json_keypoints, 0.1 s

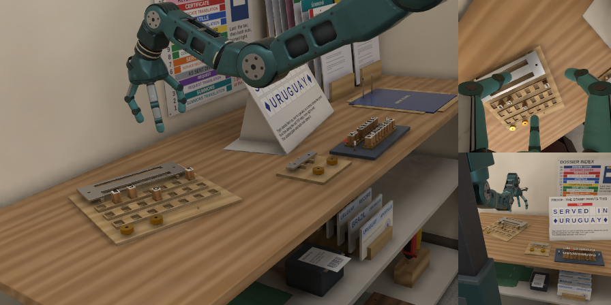R 694 37 163, -4 -11 -99, -96 -26 6, 111, tips 0 -53 152, 57 33 152, -63 37 152. Base. Camera -237 947 519, 59 -74 -34, -80 -60 -8
{"arm": {"points": [698.1, 49.8, 282.5, 756.6, 53.8, 159.1, 630.6, 19.9, 167.5], "thumb": [0.0, -52.7, 152.3], "index": [56.6, 32.7, 152.4], "middle": [-63.3, 36.6, 152.3]}, "base": [0.0, 0.0, 0.000]}

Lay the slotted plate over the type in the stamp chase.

{"arm": {"points": [723.3, 77.8, 278.3, 781.9, 81.8, 155.0, 656.7, 45.9, 163.3], "thumb": [0.0, -52.9, 152.3], "index": [56.8, 32.9, 152.9], "middle": [-63.3, 36.3, 152.3]}, "base": [0.1, 0.1, 0.000]}
